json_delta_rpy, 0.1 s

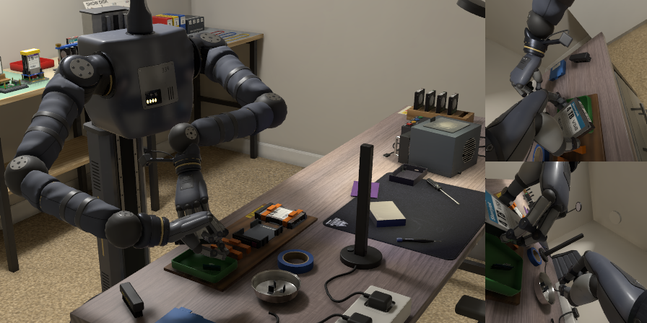R 640 -245 106, 54 47 -70, 3 81 58, 0, tips 14 37 123, 18 48 125, 6 44 68, -10 41 61, -21 40 55. L 487 -195 80, 17 17 -97, -67 74 1, 63, tips 15 -9 125, 23 -86 125, 7 -86 125, -10 -43 56, -22 -42 51. Base. Camera 1583 -1103 798, -67 65 -36, 70 71 -1

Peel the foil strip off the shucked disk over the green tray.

{"left": {"grip": 0.50}, "base": {"forward": 0.0, "left": 0.0, "turn_left": -2.2}}
